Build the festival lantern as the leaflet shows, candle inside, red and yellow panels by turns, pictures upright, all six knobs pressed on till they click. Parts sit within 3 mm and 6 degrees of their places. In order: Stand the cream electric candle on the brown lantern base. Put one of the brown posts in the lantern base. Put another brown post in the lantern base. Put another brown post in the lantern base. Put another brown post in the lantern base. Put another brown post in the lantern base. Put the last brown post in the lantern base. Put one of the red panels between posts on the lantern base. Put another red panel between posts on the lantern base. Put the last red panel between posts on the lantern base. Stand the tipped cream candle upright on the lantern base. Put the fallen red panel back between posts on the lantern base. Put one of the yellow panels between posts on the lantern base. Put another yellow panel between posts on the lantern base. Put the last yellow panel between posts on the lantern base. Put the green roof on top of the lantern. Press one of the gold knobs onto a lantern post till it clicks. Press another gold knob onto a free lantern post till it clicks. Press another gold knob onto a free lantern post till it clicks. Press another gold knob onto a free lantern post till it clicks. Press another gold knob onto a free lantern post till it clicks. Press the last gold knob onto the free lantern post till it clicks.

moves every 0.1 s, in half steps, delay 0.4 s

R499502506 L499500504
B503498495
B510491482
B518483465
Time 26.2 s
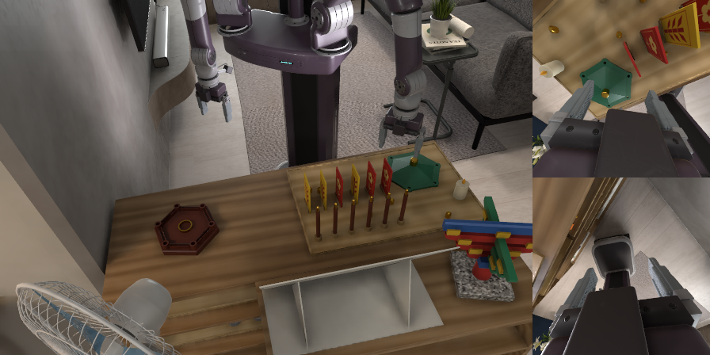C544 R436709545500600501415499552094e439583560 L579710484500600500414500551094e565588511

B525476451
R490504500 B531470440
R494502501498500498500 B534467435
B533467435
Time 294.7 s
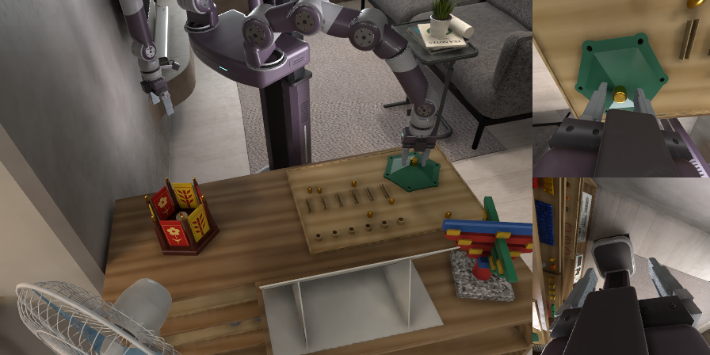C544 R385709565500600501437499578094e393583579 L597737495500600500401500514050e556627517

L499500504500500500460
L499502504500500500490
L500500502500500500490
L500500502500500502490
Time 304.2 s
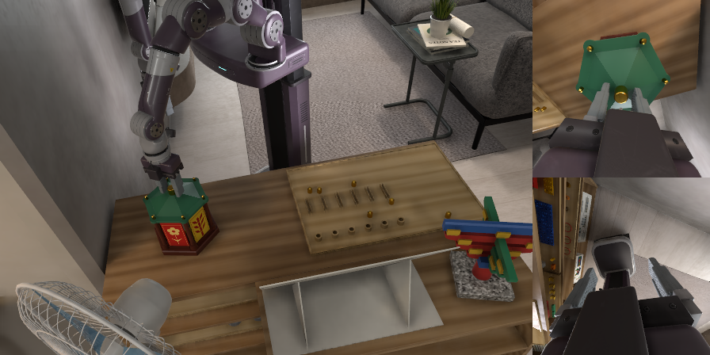C544 R385710565500600501437499578094e393583579 L412700450499600499407500538042e445593495

L594538532502520498500
L598546532500522500500
L598548534500522500500
L597546536500522498500
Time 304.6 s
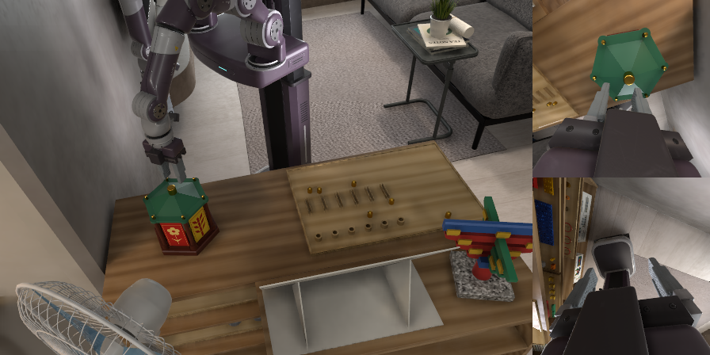C544 R385710565500600501437499578094e393583579 L421692453499600499410499544042e452585498

L597548536500522498500
L595548536500522498500
L598548534500522498500
L596548534500522500500
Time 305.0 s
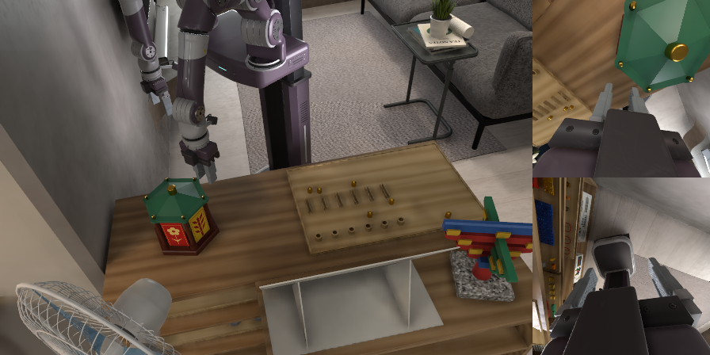C544 R385709565500600501437499578094e393583579 L440700458499600500417499556032e459584496

L596548534500522500500
L596548534498520498500
L598548534498520498500
L598548534500522500500
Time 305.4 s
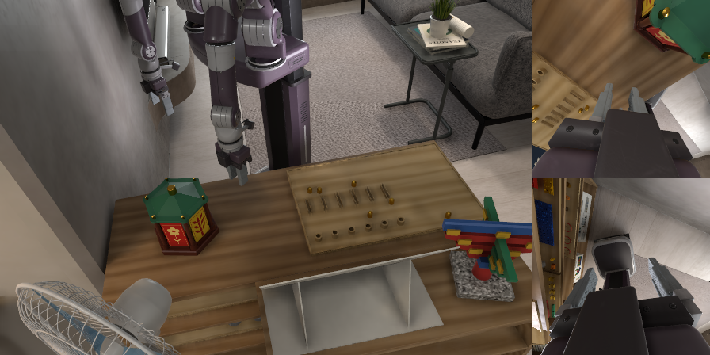C544 R385709565500600501437499578094e393583579 L464712465499600500430499571032e472589491

L596548534500522500500
L594548532498522500500
L590546531498520502500
L585542526500518500500
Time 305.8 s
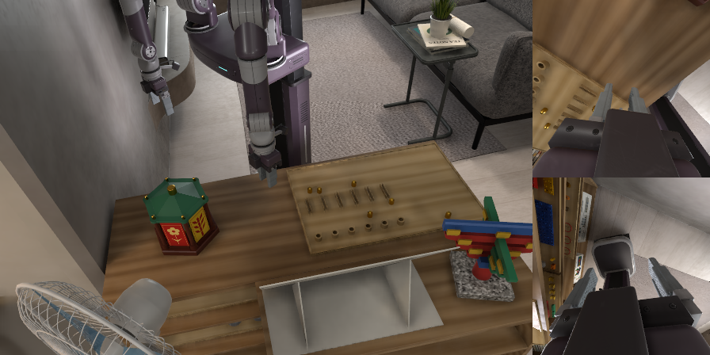C544 R385709565500600501437499578094e393583579 L485723472500600500442500581032e488597486

L562536516500514498500
L535528508
L516520503498502498500
L506512501
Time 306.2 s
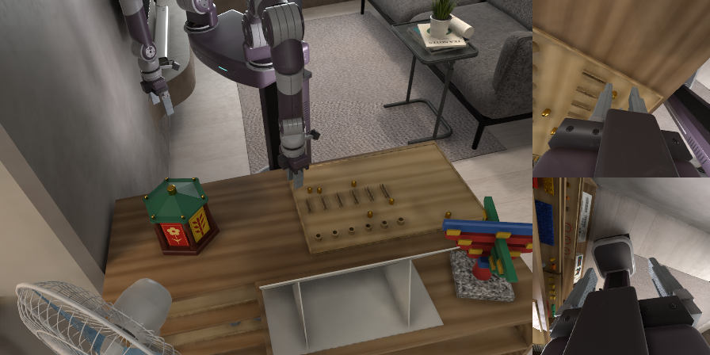C544 R385709565500600501437499578094e393583579 L505733479499600500456499590032e506607487

hold
hold
hold
hold
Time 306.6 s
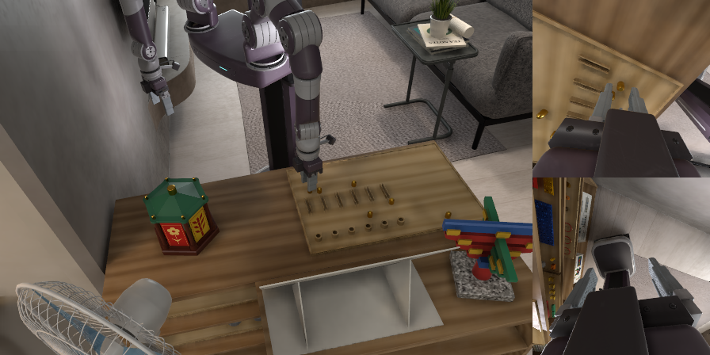C544 R385709565500600501437499578094e393583579 L511739480499600500460499592032e510611489

hold
hold
L499502504
hold
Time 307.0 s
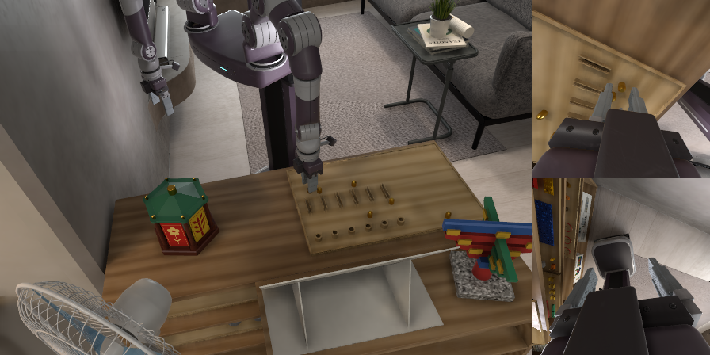C544 R385709565500600501437499578094e393583579 L512739480500600500460500592032e509612490

L499500504
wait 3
L501510506
L501520508
L501524508
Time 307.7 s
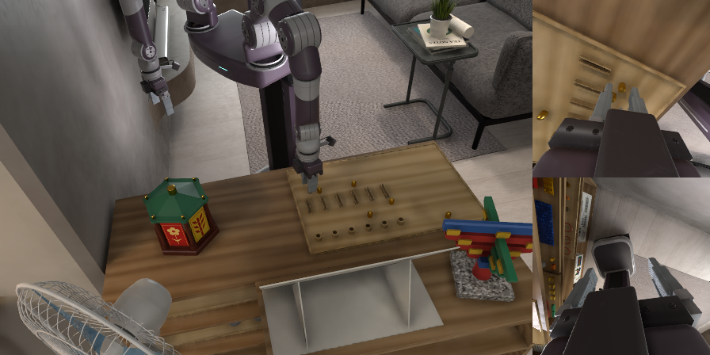C544 R385709565500600501437499578094e393583579 L511739480500600500460500592032e509612490

L501522508500502498500
L501512506
hold
hold
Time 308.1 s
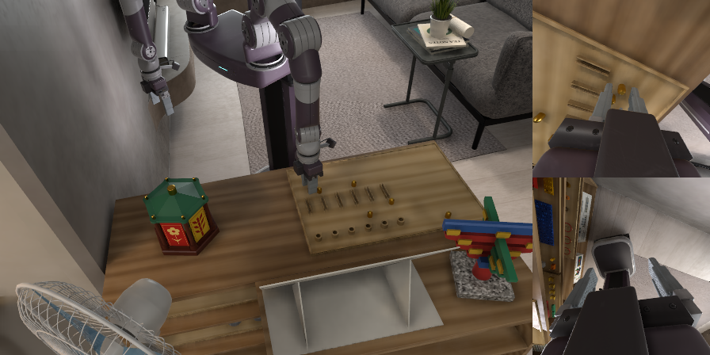C544 R385709565500600501437499578094e393583579 L511742480500600500460500592032e509614490

L501500504500500500468
hold
hold
L499500504
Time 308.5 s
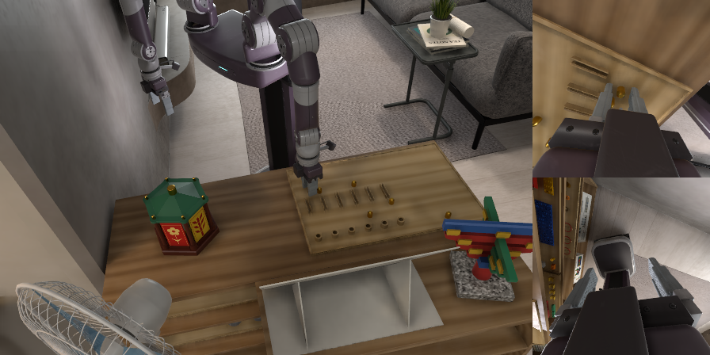C544 R385709565500600501437499578094e393583579 L512744481500600500461500592032e508617492

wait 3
L499480504
L495454503
L485428504
L470412507
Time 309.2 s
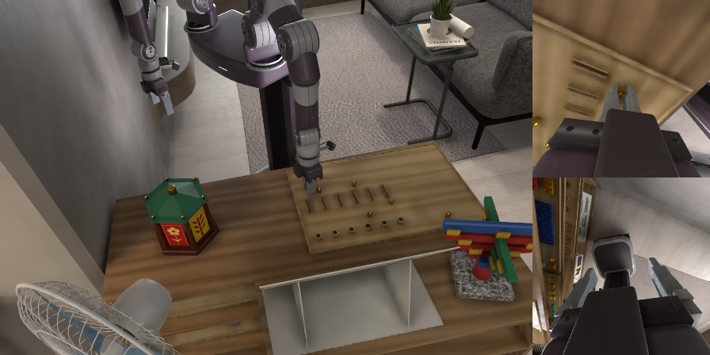C544 R385709565500600501437499578094e393583579 L512744481500600500461500592015e508617492

L452408508500502500500
L438416508
L424428508
L412438506502504502500
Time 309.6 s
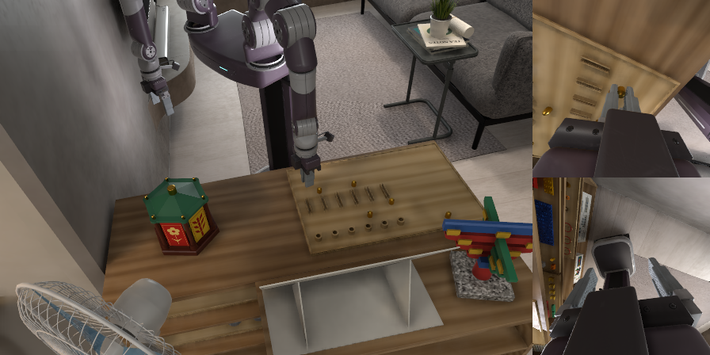C544 R385709565500600501437499578094e393583579 L508730480501600500461501592015e505603494

L406448503
L403454500502504500500
L399460496
L398466493500504502500
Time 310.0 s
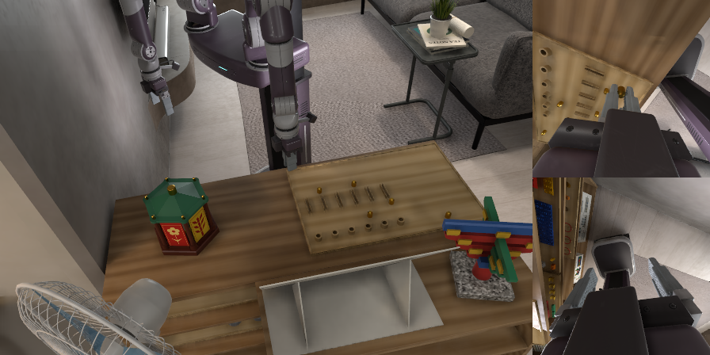C544 R385710565500600501437499578094e393583579 L492713481501600499463501593015e491587498

L396472491
L393476486500504502500
L393480483500504502500
L394482479500504502500
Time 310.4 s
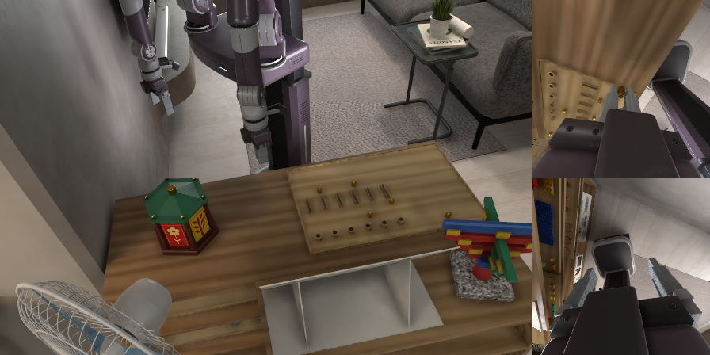C544 R385710565500600501437499578094e393583579 L471704480501600500465501594015e475580503

L394482477
L393484474500504502500
L395484471
L396484467500504502500
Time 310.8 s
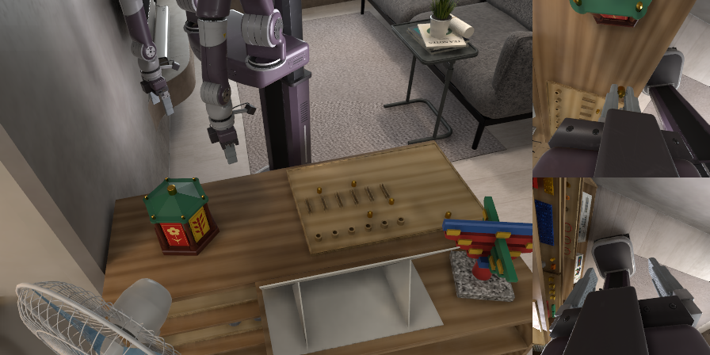C544 R385709565500600501437499578094e393583579 L448700475501600499467501595015e462579506

L397486463
L399486461500504502500
L402490458
L402494456498504502500
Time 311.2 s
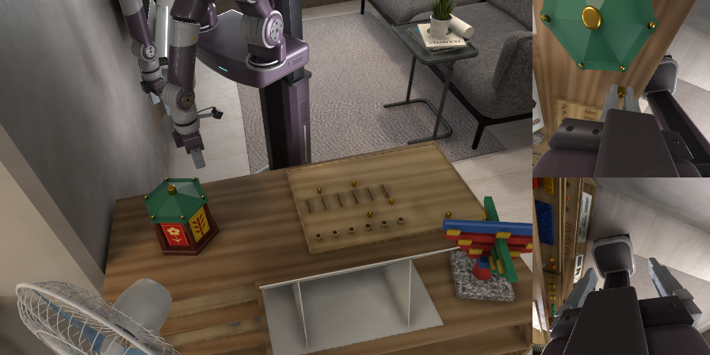C544 R385709565500600501437499578094e393583579 L428696470501600500469501595015e454581506

L406506454
L418518458
L448530473499502504500
L473536490
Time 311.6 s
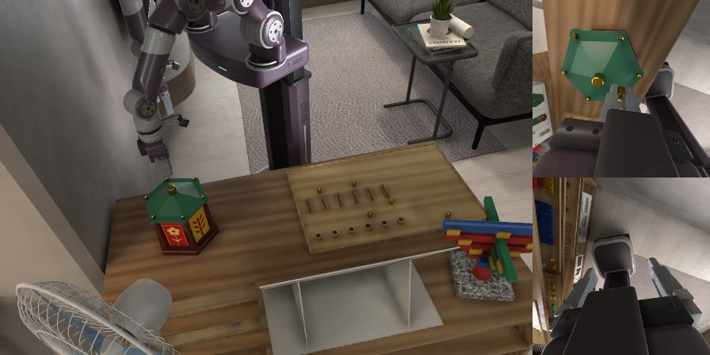C544 R385709565500600501437499578094e393583579 L404694459501600500473500596015e441591501

L490530500
L499522504
L501514504
L501508504
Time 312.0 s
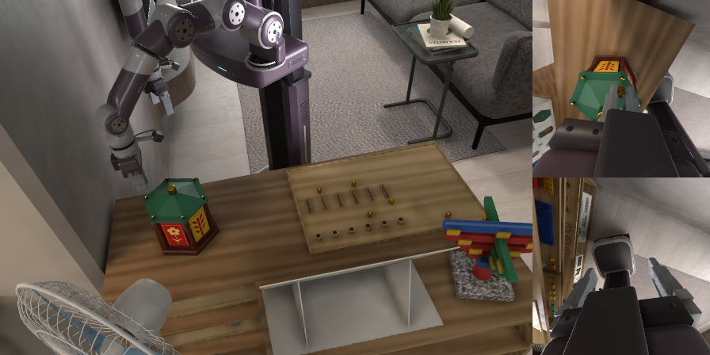C544 R385710565500600501437499578094e393583579 L391699452500600500474500597015e434604497

hold
hold
hold
hold
